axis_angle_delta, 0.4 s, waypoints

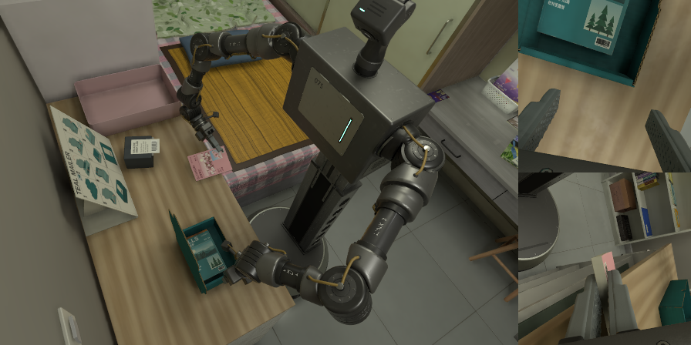R 245 -377 47, -19 88 -44, 4 45 89, 8. L 487 155 136, -1 -21 -98, -100 0 1, 84. Base. Camera 750 399 1227, -41 -40 -82, -82 56 14

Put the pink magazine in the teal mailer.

right position: 0.3 0.2 1.2; rotation: -0.90 -0.36 -0.25 0.4; gripper: 0.0
left position: 0.0 0.0 0.0
base: 0.0 0.0 0.0
